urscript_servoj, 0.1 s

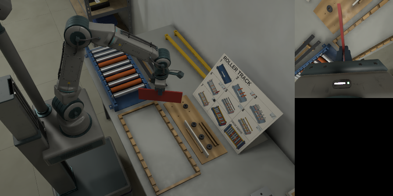R joints -19 16 -36 109 11 58 9, 492 -91 992, 1 0 -100, -53 -85 0, 5. Torso joints 463. Base. Camera 110 -785 1967, 25 56 -79, 91 -41 0
servoj([-0.3289, 0.2820, -0.6330, 1.9102, 0.1960, 1.0049, 0.1641])
rq_move(242)
set_torso([0.463])
set_base([0.000, 0.000, 0.0000])

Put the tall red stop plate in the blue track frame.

servoj([-0.4057, 0.1787, -0.5925, 2.0222, 0.1216, 0.9772, 0.1317])
rq_move(254)
set_base([0.000, 0.000, -0.0005])
